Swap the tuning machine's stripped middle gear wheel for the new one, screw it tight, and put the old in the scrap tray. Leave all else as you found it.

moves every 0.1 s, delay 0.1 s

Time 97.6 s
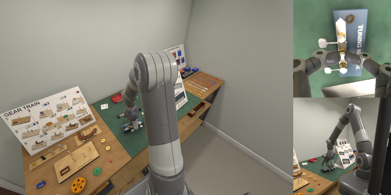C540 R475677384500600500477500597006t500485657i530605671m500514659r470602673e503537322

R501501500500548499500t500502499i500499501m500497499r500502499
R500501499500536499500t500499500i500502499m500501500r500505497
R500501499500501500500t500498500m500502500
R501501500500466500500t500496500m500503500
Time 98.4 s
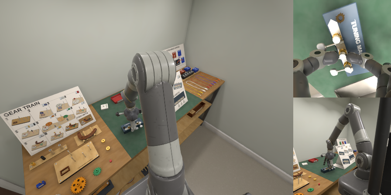C540 R475677384500600500461500592014t500481657i530605672m500518660r470604672e506537323

R500500500500447501500i500514490r500513491
R500500500500448500500t500504501i500513489m500496500r500515489
R500500500500452500500
R500500501500460500500t500500501i500505496m500500501
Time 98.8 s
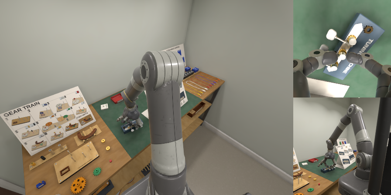C540 R474677384500600500406500535012t500481657i530621660m500517660r470621660e511538325

R501500501500476500500t500504498i500500501m500493496r500499501
R500500500500495500500t500510494i500494505m500483490r500494505
R500500500500521500500t500515491i500493506m500475484r500493506
R500499500500544500500t500513492i500492506m500479486r500492506
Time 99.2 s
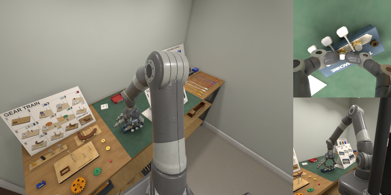C540 R475677384500600500401500512006t500484657i530620661m500514659r470621660e512538325

R500499500500553500500t500512493i500492506m500479488r500492506
R500499500500554500500t500511494i500492506m500481489r500492506
R500499500500553500500t500510495i500492505m500483491r500492505
R500500499500553500500t500508496i500492505m500485492r500492505
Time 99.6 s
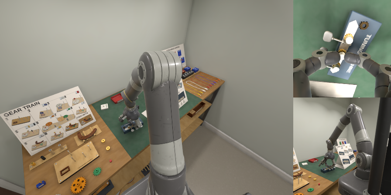C540 R475677384500600500440500580006t500485657i530612667m500514659r470611668e506537323

R501500499500553500500t500507496i500492505m500488493r500492505
R501500499500552500500t500505498i500495503m500491496r500495503
R500500499500547500500t500502499i500501499m500497498r500501499
R500500499500540500500t500499500i500505497m500501500r500505497
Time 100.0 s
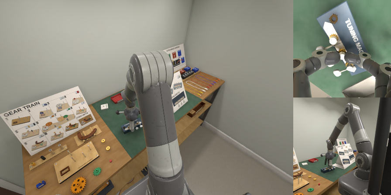C540 R475677384500600500516500599007t500484657i530603672m500514660r470603673e500537320

R501500500500523500500t500498500m500501500r500505497
R501500500500507500500t500496500m500502500
hold
Rm500502499
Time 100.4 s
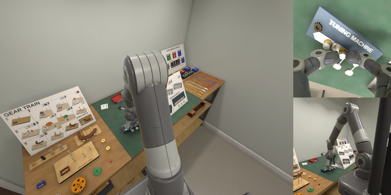C540 R475677384500600500545500590012t500482657i530608669m500517660r470608670e499537320

R499500500500496500500i500503498r500503498
R500500500500478500500t500499500i500509493m500501500r500510493
R500500500500458500500i500512491r500512491e513501505
R500500500500449500500t500499501i500511491r500511491
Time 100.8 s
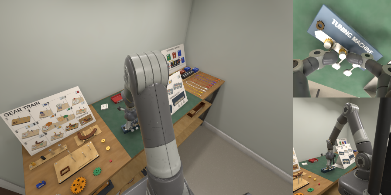C540 R475677384500600500522500598015t500480657i530614666m500518659r470614666e502537321

R500500500500447500500t500499501i500508494r500508494
R500500500500447500500i500505496r500505496
R501500500500447500500
R501500500500447500500
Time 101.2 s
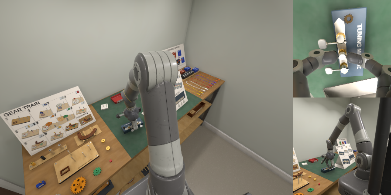C540 R475677384500600500443500582016t500479658i530624658m500518660r470624658e507537323

R500500500500448500500t500504500m500496501
R500500500500452500500t500505500
R500500500500460500500t500501500m500499500
R500500500500476500500t500503498i500498502m500494496r500498502
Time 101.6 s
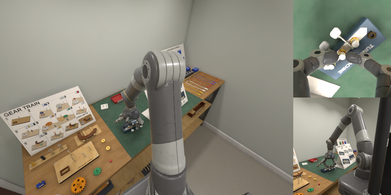C540 R475677384500600500402500519010t500482658i530624657m500516661r470624657e512538325

R500500500500495500500t500508495i500493506m500486491r500493506
R500500500500522500500t500513492m500479487
R500499500500544500500i500492506m500480488r500492506
R500499500500552500500t500512494i500492506m500480489r500492506
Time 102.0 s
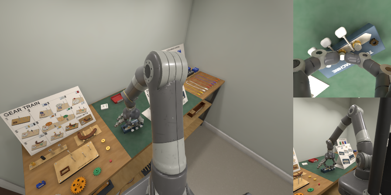C540 R475677384500600500404500529006t500484656i530618662m500514659r470618663e510537324

R501499500500554500500t500511494i500492506m500481490r500492506
R501499500500554500500t500510495i500492505m500483491r500492505
R501500500500553500500t500508496i500492505m500485492r500492505
R501500500500553500500t500507496i500492505m500487493r500493504e491499497
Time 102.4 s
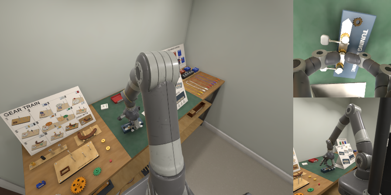C540 R475677384500600500457500590006t500485657i530608670m500514659r470608670e504537322

R501500500500552500500t500504498i500495503m500491496r500495503
R501500500500548500500t500502499i500501499m500497499r500501500
R501500499500536500500t500499500i500505497m500501500r500504498
R501500499500501500500t500498500i500505497m500502500
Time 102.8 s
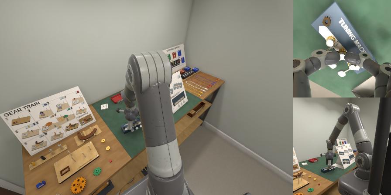C540 R475677384500600500531500595008t500484657i530604672m500515660r470605672e500537321

R501500499500466500500t500497499m500502499
R501500500500450500500t500497499m500502499r500501499
R500500500500446500500t500498500
R500500500500446500500m500501500
